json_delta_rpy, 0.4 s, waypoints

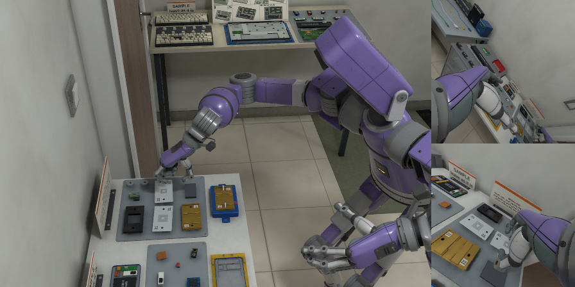R 609 -302 67, 8 12 -99, 93 -38 3, 26, tips 16 18 107, 16 75 108, 6 44 75, -10 40 66. L 547 233 342, 18 -93 -31, -91 -28 31, 96, tips 15 12 123, 21 -106 124, 4 -106 125, -13 -107 122. Base. Camera 1032 613 1029, -41 -66 -63, -85 53 -1

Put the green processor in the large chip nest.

{"right": {"position": {"x": 80.5, "y": -60.5, "z": -8.3}, "rotation": {"roll": 4.9, "pitch": -3.9, "yaw": 3.9}, "grip": 0.23, "thumb": {"thumb_x": 0.5, "thumb_y": 2.4, "thumb_z": -0.7}, "index": {"index_x": 0.7, "index_y": -4.6, "index_z": -1.0}, "middle": {"middle_x": 0.0, "middle_y": 0.0, "middle_z": -1.1}, "ring": {"ring_x": -0.5, "ring_y": 0.0, "ring_z": -1.1}}, "left": {"position": {"x": 0.1, "y": 0.0, "z": 0.0}}, "base": {"forward": 0.1, "left": -0.1, "turn_left": 0.0}}
